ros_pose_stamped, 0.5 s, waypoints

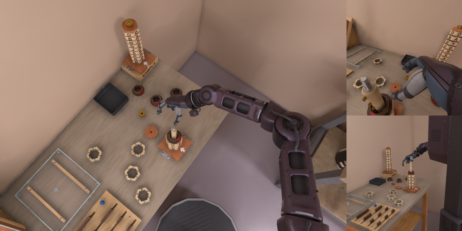R 561 -65 206, -30 50 -81, 86 52 0, 61, tips 13 3 105, 20 77 106, 5 77 106, -8 34 55, -17 33 50. Base. Camera 288 24 1083, 29 -12 -95, -38 -92 0
pose: {position: {x: 0.5610, y: -0.0653, z: 0.2057}, orientation: {x: -0.468, y: -0.830, z: -0.149, w: 0.265}}
gripper: {position: 0.0613}
thumb: {thumb_x: 0.0127, thumb_y: 0.0028, thumb_z: 0.1048}
index: {index_x: 0.0200, index_y: 0.0767, index_z: 0.1060}
middle: {middle_x: 0.0054, middle_y: 0.0766, middle_z: 0.1060}
ring: {ring_x: -0.0080, ring_y: 0.0339, ring_z: 0.0550}
little: {little_x: -0.0175, little_y: 0.0328, little_z: 0.0498}
base: {forward: 0.0000, left: 0.0000, turn_left: 0.000}

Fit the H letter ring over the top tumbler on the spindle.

pose: {position: {x: 0.5595, y: 0.0527, z: 0.2250}, orientation: {x: -0.505, y: -0.809, z: -0.159, w: 0.254}}
gripper: {position: 0.0716}
thumb: {thumb_x: 0.0127, thumb_y: -0.0027, thumb_z: 0.1044}
index: {index_x: 0.0200, index_y: 0.0815, index_z: 0.1056}
middle: {middle_x: 0.0054, middle_y: 0.0816, middle_z: 0.1057}
ring: {ring_x: -0.0080, ring_y: 0.0338, ring_z: 0.0544}
little: {little_x: -0.0172, little_y: 0.0329, little_z: 0.0499}
base: {forward: 0.0002, left: 0.0001, turn_left: 0.000}
